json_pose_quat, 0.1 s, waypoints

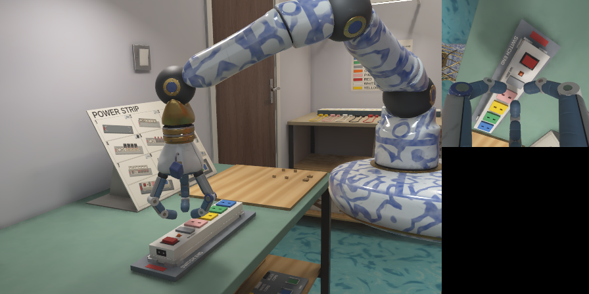R 426 421 77, 0 -1 -100, 100 0 0, 31, tips 0 -24 133, 20 12 133, -20 11 133. Base. Camera 10 1021 348, 47 -86 -19, -88 -47 -4
{"arm": {"position": [0.426, 0.421, 0.077], "rotation": [0.003, 0.709, 0.706, -0.003], "gripper": 0.031, "thumb": [0.000, -0.024, 0.133], "index": [0.020, 0.012, 0.133], "middle": [-0.020, 0.011, 0.133]}, "base": [0.000, 0.000, 0.000]}

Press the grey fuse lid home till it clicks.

{"arm": {"rotation": [0.002, 0.710, 0.705, 0.001], "gripper": 0.033, "thumb": [0.000, -0.025, 0.133], "index": [0.022, 0.012, 0.133], "middle": [-0.021, 0.012, 0.133]}, "base": [0.000, 0.000, -0.001]}
